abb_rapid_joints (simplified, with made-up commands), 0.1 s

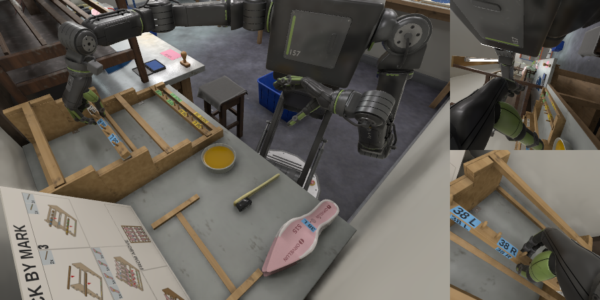R joints 87 62 -80 65 76 -76 21, 547 -512 948, -26 5 -96, 91 -32 -26, 17, tips 15 34 125, 20 66 126, 4 67 126, -10 40 66, -22 39 59. L joints 17 13 -13 133 96 -91 -74, 274 -6 989, 20 -74 -64, 67 58 -46, 96, tips 15 12 123, 21 -106 124, 4 -106 125, -13 -107 122, -28 -104 102. Torso joints 386. Base. Camera 825 98 1387, -58 -33 -75, -48 88 -1
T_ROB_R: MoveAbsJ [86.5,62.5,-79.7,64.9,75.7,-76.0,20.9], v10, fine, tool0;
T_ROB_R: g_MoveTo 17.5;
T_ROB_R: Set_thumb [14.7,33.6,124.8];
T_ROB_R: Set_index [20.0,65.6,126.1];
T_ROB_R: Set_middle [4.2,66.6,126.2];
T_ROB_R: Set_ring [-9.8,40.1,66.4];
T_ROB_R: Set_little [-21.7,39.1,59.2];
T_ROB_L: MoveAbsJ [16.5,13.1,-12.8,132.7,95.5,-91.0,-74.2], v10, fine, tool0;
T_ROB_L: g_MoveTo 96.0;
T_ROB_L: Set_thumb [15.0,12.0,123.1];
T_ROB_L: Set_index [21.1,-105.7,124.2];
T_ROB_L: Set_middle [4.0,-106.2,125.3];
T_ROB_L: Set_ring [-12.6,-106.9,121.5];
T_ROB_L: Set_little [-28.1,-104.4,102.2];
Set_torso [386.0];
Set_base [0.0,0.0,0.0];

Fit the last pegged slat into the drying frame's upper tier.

T_ROB_R: MoveAbsJ [86.3,62.7,-79.6,64.5,75.8,-75.7,20.4], v30, fine, tool0;
T_ROB_R: g_MoveTo 2.6;
T_ROB_R: Set_thumb [17.0,47.0,120.6];
T_ROB_R: Set_index [20.3,52.9,122.0];
T_ROB_R: Set_middle [4.3,64.2,125.5];
T_ROB_R: Set_ring [-9.8,40.2,66.6];
T_ROB_R: Set_little [-21.5,39.1,59.2];
Set_base [-0.1,0.0,0.0];
